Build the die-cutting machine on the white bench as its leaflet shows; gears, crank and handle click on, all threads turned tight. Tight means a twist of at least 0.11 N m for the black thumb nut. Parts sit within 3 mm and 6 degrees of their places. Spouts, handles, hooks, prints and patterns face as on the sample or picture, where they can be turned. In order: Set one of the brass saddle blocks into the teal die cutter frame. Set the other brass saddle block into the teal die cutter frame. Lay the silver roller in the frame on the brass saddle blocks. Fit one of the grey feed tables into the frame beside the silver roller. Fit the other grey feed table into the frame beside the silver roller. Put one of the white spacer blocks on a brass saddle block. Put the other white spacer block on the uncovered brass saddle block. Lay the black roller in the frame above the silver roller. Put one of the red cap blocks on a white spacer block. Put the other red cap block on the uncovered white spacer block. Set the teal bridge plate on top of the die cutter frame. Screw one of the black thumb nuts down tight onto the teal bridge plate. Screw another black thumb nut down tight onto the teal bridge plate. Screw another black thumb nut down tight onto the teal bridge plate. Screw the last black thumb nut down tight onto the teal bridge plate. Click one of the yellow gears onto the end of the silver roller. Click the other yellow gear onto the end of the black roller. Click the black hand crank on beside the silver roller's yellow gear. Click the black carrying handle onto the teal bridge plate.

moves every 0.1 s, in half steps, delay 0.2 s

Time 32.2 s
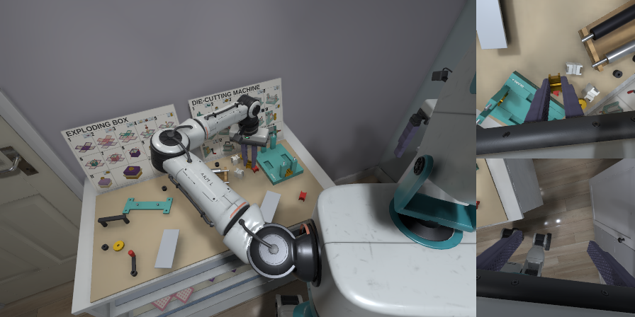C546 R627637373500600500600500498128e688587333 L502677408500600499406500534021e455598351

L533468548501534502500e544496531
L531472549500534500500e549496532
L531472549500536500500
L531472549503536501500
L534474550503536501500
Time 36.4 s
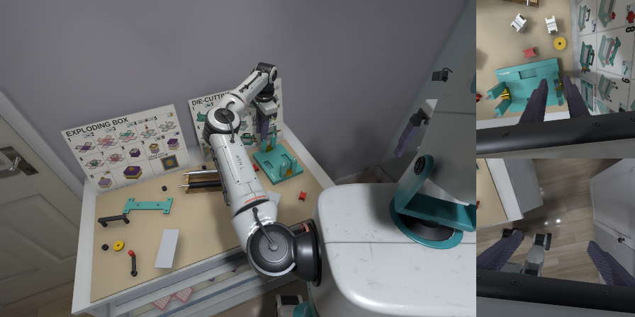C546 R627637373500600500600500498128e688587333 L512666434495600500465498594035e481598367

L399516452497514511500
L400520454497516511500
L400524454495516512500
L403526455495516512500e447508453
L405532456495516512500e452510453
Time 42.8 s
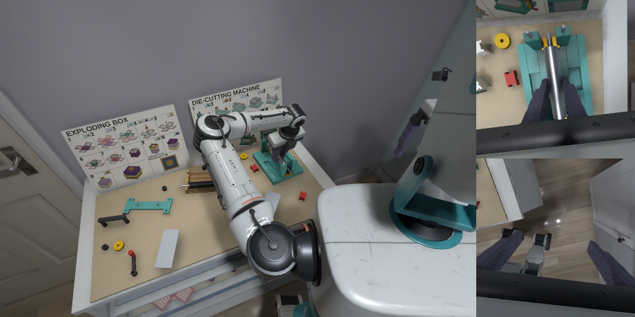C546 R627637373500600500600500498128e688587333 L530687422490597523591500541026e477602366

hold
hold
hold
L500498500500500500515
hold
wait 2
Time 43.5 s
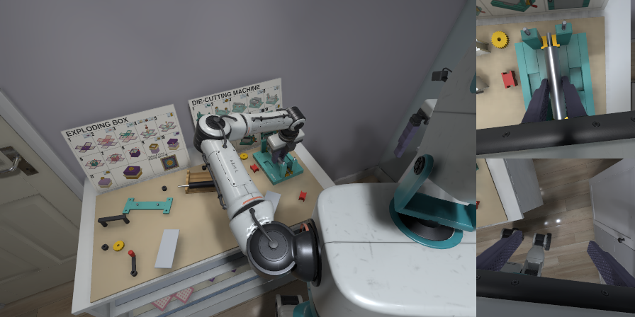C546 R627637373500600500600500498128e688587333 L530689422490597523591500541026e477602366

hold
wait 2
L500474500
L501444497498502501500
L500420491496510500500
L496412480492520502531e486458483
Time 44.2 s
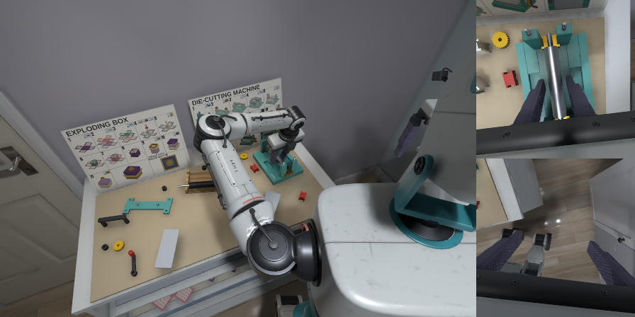C546 R627637374500600500600500498128e688587333 L530687422490597523591500541041e477601366

L490418456488528502500e475458475
L485436431486534503500
L477464412488534502500
L474486402487534500500
L474504398487534500500e446502459
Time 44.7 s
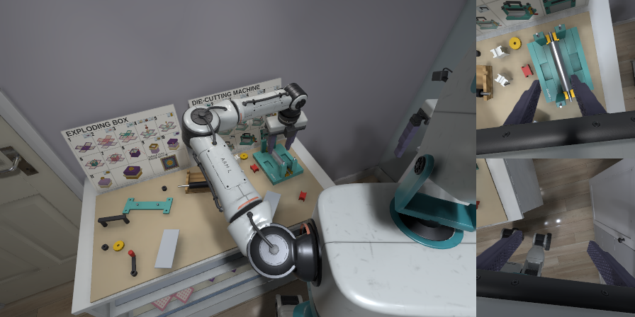C546 R627637373500600500600500498128e688587333 L528665412492598518598504522070e470592360

L474516398487534500500e448508460
L475528400487534500500e452518462
L476536401486536499500e454524461
L478544405487534498500e457528462
L480548413487532498500e460528465
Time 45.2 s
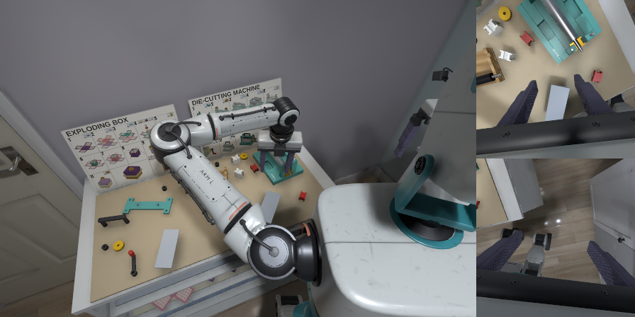C546 R627637373500600500600500498128e688587333 L521666385496599509599505489072e455593349

L485546435489528497500
L491540459492520498500
L496524480495510498500
hold
hold
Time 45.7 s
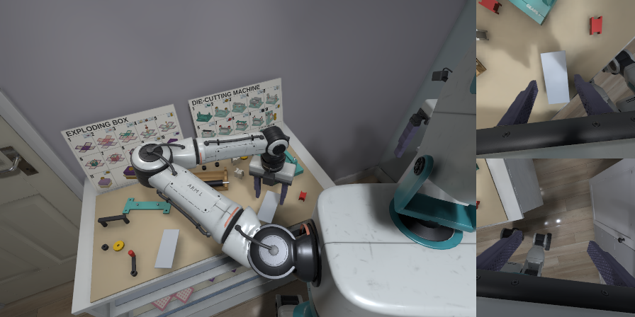C546 R627637373500600500600500498128e688587333 L516678366500600500592500461072e446601341

hold
L498520501501500502500
L498540501
L500540500
L500528500
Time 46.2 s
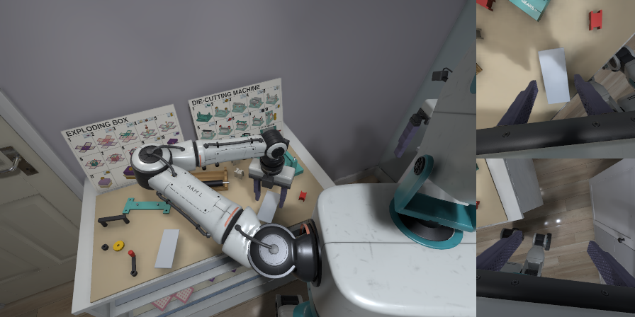C546 R627637373500600500600500498128e688587333 L516681365500600500592500460072e446602341

L500514500
hold
L500500500
L500500500500500500460
L500500500500500500460
L500500500500500500460
hold
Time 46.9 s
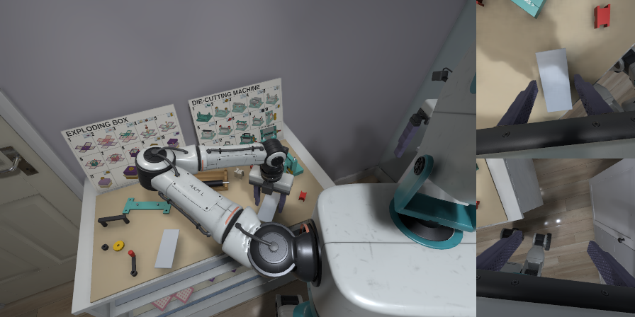C546 R627637373500600500600500498128e688587333 L516687365500600500592500460072e446605342

L500500500500500500460
L500500500500500500460
L500500500500500500490
L500500500500500500490
L500500500500500500490
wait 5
L501472502500496500500
L501442506500490500500
L507420521500480500500e509460500
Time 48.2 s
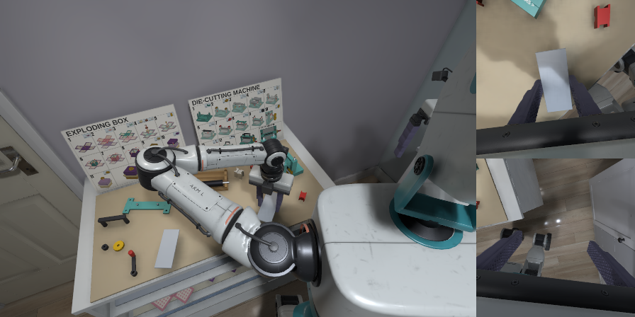C546 R627637373500600500600500498128e688587333 L516687365500600500592500460052e446605342

L515412540500472500500
L524416560500470500500
L529430575500470500500
L533446587500468500500
L535460595500468500500e560472547
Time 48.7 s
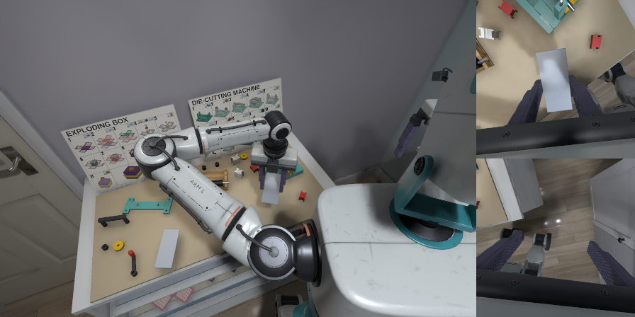C546 R627637373500600500600500498128e688587333 L519667373500600500598500479052e450595344

L537472598503470501500e567476548
L538480600503470501500e569486547
L538492603503470501500e573496547
L538502603503468501500e579500546
L537518601502468499500
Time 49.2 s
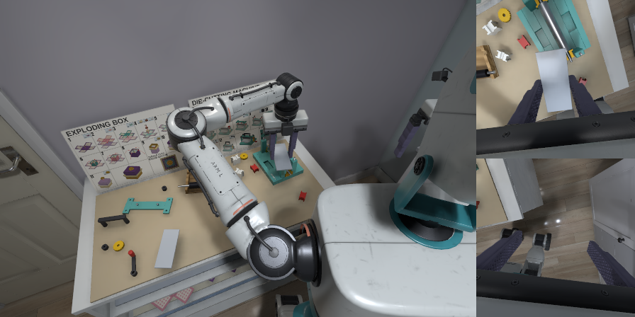C546 R627637373500600500600500498128e688587333 L529656398500600499600501509052e467589357

L534534595502470499500
L524562573503474501500
L517582548503478501500
L506580524504488500500e517532514
L499564507
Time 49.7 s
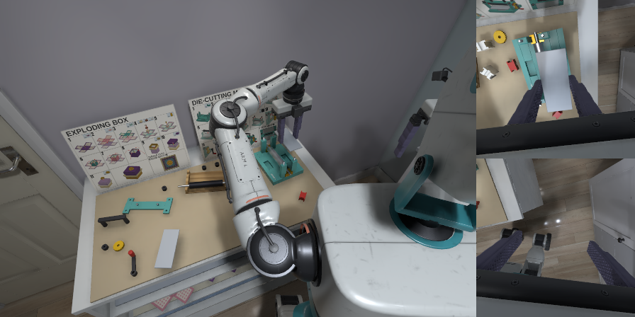C546 R627637374500600500600500498128e688587333 L539663423500600498593501536052e489595368

L498534501
L497512499500500500500
hold
L500500500
L500502500
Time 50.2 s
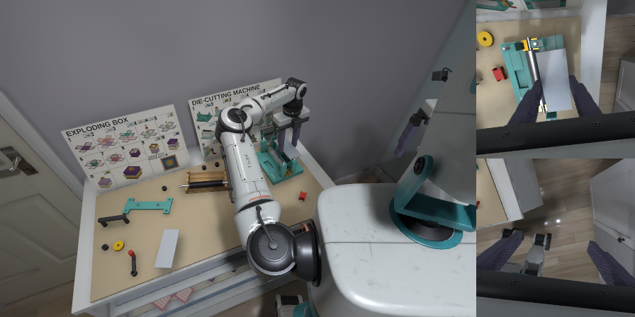C546 R627637373500600500600500498128e688587333 L540677426500600500591500541052e491600370

L499514498
L499526498
L499526498
L500520500
L500516500
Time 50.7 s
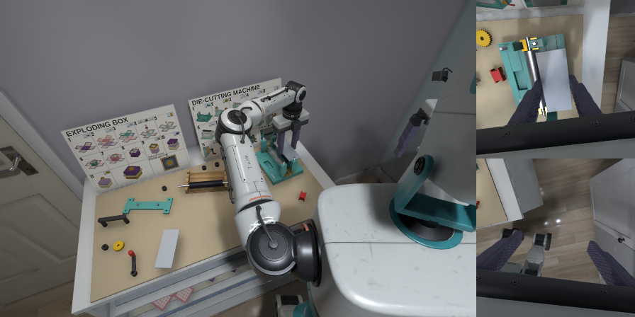C546 R627637373500600500600500498128e688587333 L540680426500600500591500541052e490602370

L500514500
L498510501
hold
hold
L500502500500500500510
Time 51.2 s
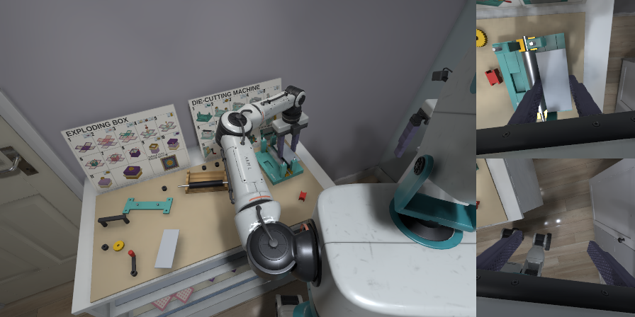C546 R627637373500600500600500498128e688587333 L540684426500600500591500541052e490604371

L500502500500500500507
hold
hold
hold
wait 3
L497478499500498500500
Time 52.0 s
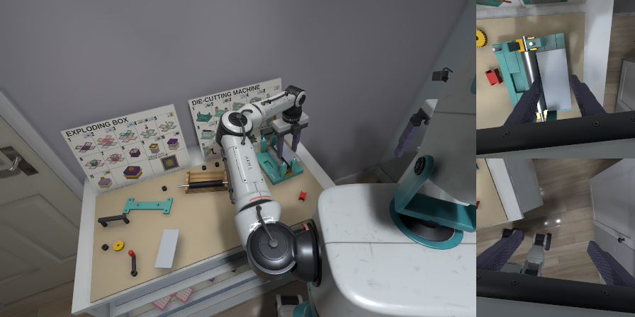C546 R627637373500600500600500498128e688587333 L540684426500600500591500541058e491604371

L494454497500492500513
L482444484500480500500e474462485
L467452468500468500500
L456462458500464500500
L450472454499462498500
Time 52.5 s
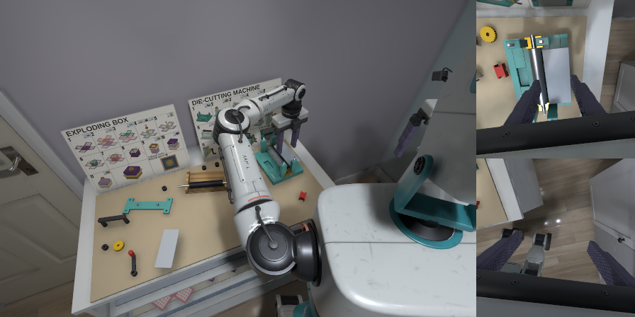C546 R627637373500600500600500498128e688587333 L538676425500600500588501548059e488600369

L447480453499462498500
L446484452498464501500
L447486449498464501500e448482462
L447488449498462501500
L446490452498462501500
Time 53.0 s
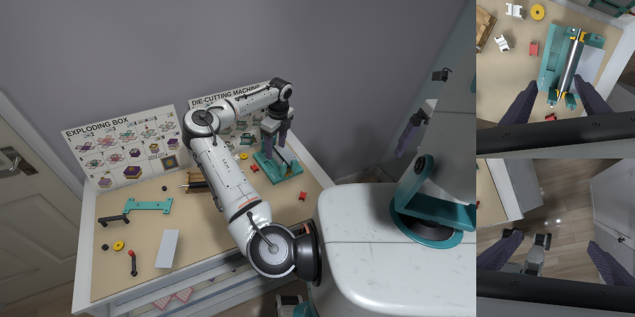C546 R627637373500600500600500498128e688587333 L524668412500600500566500575071e470594360

L446492452498462501500
L445492450497464499500
L445494450497464499500
L445496450498462501500
L445496450498462501500e456506444
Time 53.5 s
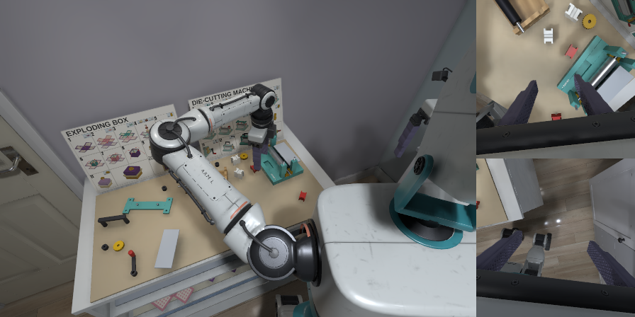C546 R627637373500600500600500498128e688587333 L510666399500600500535500594071e455592348

L445496450498464501500e456510440
L445498450498464501500e459518441
L446498452500462500500
L446500452498462501500
L445500450498464501500
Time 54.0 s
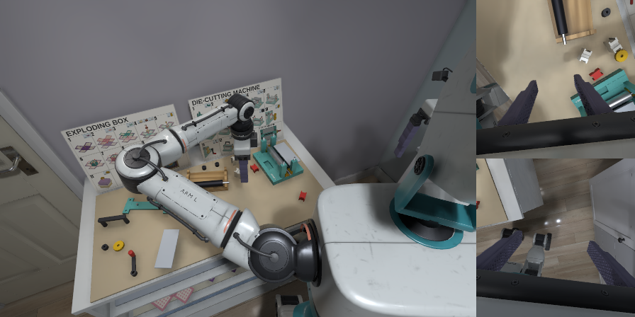C546 R627637373500600500600500498128e688587333 L494665385500600500500500600071e442596331

L445500450498464501500
L445502450498462501500
L446502452498462501500
L446504452498464501500
L445504450498464501500
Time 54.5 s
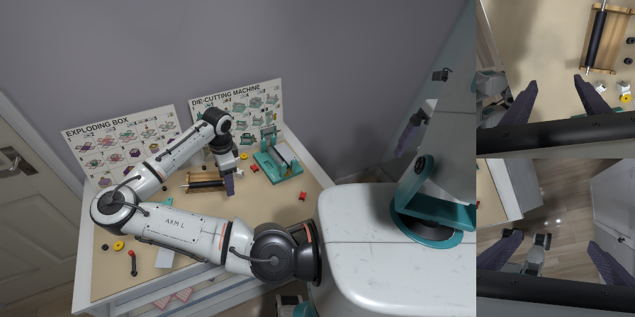C546 R627637373500600500600500498128e688587333 L479665372500600500464500593071e433606313

L445504450500464500500
L446506452500464500500
L446508452498462501500
L446508452498462501500
L447510449498464501500e512528439
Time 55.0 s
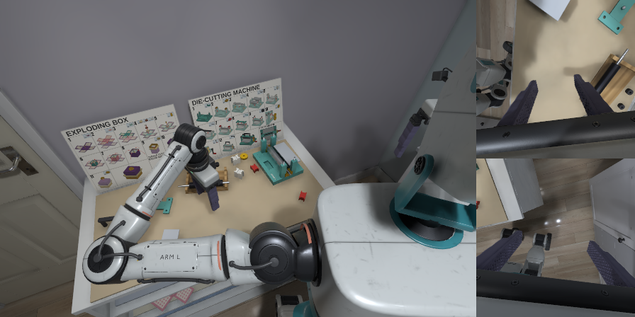C546 R627637373500600500600500498128e688587333 L464666358501600501434500575071e431621294

L447512449498464501500e514512433
L446512452498462501500e516502432
L445514453498462501500e518496433
L446518452498464501500e520490437
L449520453501464502500e524480435
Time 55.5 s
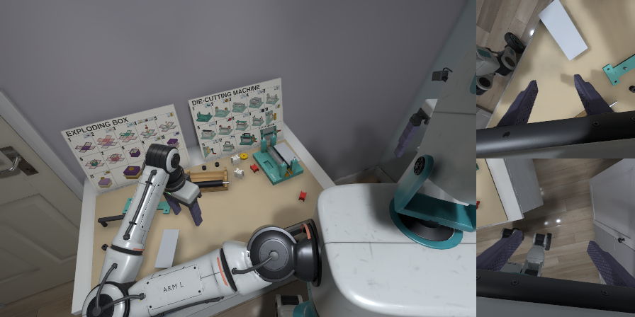C546 R627637373500600500600500498128e688587333 L449668345501600500412501547071e434628276

L451526456501462502500e525474436
L456532460498464501500e521468447
L467534473498472501500e516468462
L482530484500480500500
L492518493500488500500
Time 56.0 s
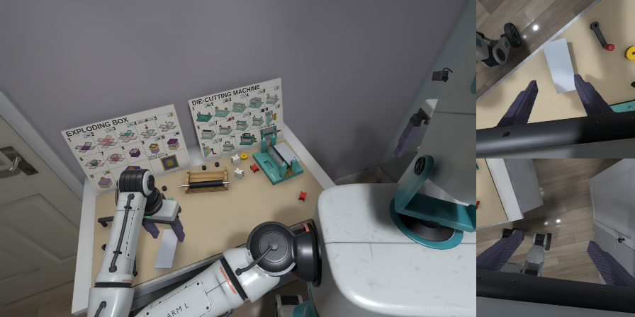C546 R627637373500600500600500498128e688587333 L435675332501600500401501514071e440623259

hold
hold
hold
L498520501501502502500
L497540499
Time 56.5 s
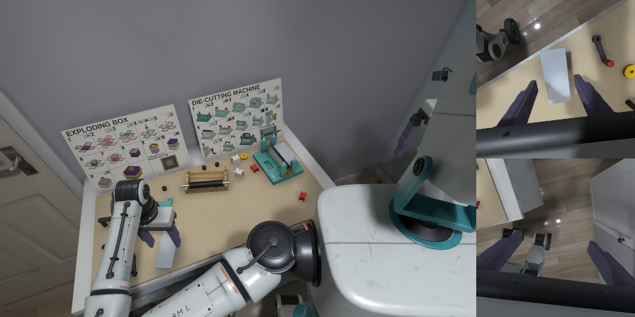C546 R627637373500600500600500498128e688588333 L433679330501600500400501504071e441621256

L497540499
L498528501
L501514502
hold
hold
